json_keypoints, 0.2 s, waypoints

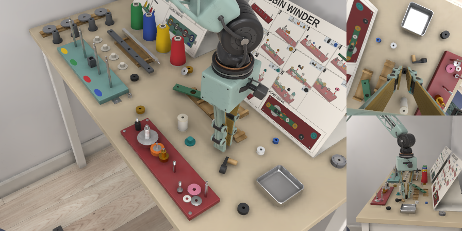R 826 -371 851, 0 0 -100, -97 -26 0, 15. Camera 358 -846 1602, 39 59 -71, 83 -56 -1
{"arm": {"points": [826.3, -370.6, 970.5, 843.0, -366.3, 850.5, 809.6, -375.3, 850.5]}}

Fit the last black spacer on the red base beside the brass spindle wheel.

{"arm": {"points": [814.1, -370.8, 989.5, 827.6, -367.4, 869.5, 800.8, -374.6, 869.5]}}
